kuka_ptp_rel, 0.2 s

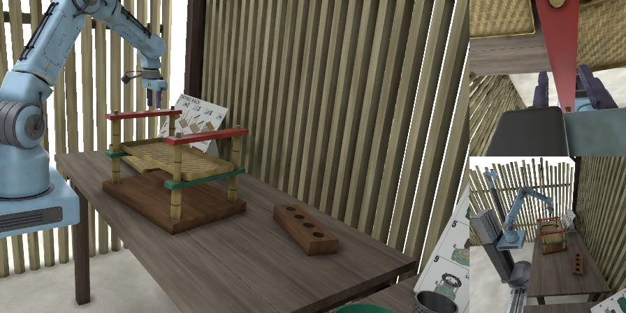R joints -39 33 -16 90 -10 69 -7, 538 259 1043, 1 -1 -100, 15 -99 1, 44. Torso joints 538. Base. Camera -94 -1151 1308, 56 78 -28, 82 -57 8

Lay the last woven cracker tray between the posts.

PTP_REL {A1 -1.02, A2 0.00, A3 1.42, A4 -4.48, A5 -2.91, A6 5.05, A7 -3.19}
GRIP(32.9)
